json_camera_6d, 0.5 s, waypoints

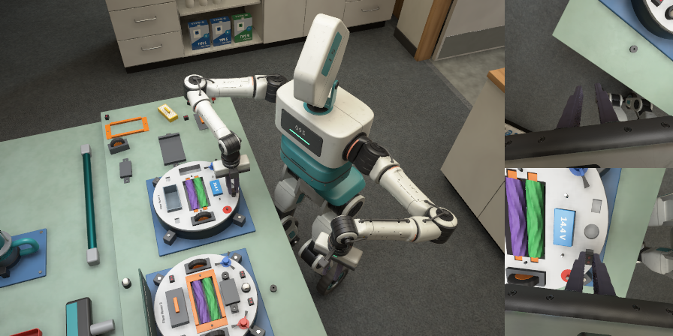R -75 85 1652, 1 64 77, 96 -22 18, 15. L 246 329 1328, 1 64 77, -86 -39 34, 25. Base. Camera 1440, -1 -64 -77
{"right": {"position": [-0.075, 0.085, 1.652], "rotation": [-0.283, -0.736, 0.616, 0.959, -0.222, 0.175], "gripper": 0.015}, "left": {"position": [0.246, 0.329, 1.328], "rotation": [-0.517, 0.660, -0.545, -0.856, -0.392, 0.337], "gripper": 0.025}, "base": [0.000, 0.000, 0.000]}

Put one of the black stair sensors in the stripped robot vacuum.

{"right": {"position": [-0.075, 0.091, 1.661], "rotation": [-0.283, -0.736, 0.615, 0.959, -0.221, 0.176], "gripper": 0.000}, "left": {"position": [0.246, 0.329, 1.328], "rotation": [-0.517, 0.659, -0.546, -0.856, -0.394, 0.335], "gripper": 0.025}, "base": [0.000, 0.000, 0.000]}
